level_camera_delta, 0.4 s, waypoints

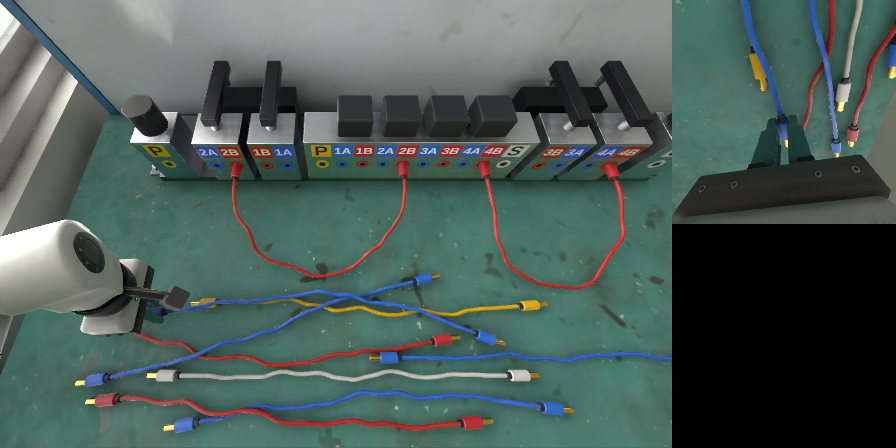R -308 493 47, -11 99 -11, 9 -10 -99, 15. Base. Head 0 67. Camera 543, 0 92 39, 100 0 0

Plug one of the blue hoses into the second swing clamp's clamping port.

R520482559503552493485 B500500500
